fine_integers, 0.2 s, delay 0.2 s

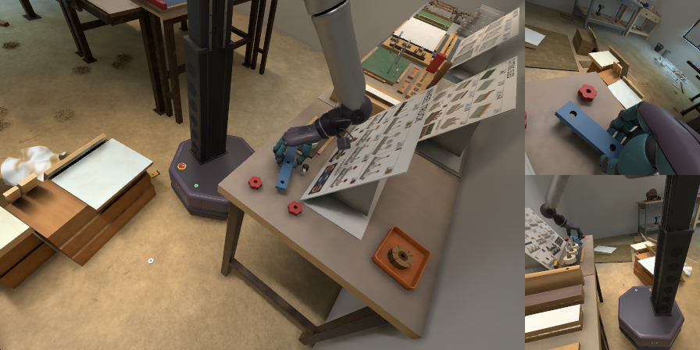R 519 -110 856, 6 -9 -99, -72 -70 2, 25, tips 15 28 124, 22 69 125, 4 67 124, -12 65 122, -28 66 109. Base. Camera 790 -553 1412, -39 49 -78, 62 77 17
51911,-11035,85637,28344,-11946,1412,2473,1489,2839,12361,2151,6916,12523,359,6706,12446,-1244,6476,12158,-2800,6622,10949,0,0,0

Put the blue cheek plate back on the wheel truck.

51865,-11020,87437,28302,-11933,1545,1008,1785,5214,11549,2079,5299,12043,385,6045,12218,-1220,6156,12061,-2793,6606,10946,16,-2,1
